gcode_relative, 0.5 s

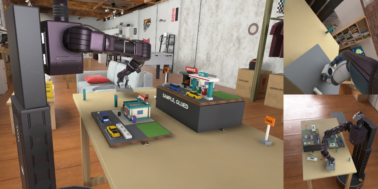R 451 120 914, 12 23 -97, -89 46 0, 15, tips 13 19 105, 12 56 105, 6 36 56, -8 34 51, -18 33 46. Base. Camera -261 -965 1187, 61 75 -25, 78 -62 3

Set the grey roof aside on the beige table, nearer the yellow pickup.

G91 G1 X-4.5 Y-29.4 Z48.4 A-0.2 B-0.3 C-28.8 S0.3
M100 (middle) 0.1 1.0 -2.0
M100 (ring) 0.1 0.3 -2.8
M100 (little) -0.3 1.1 -2.6
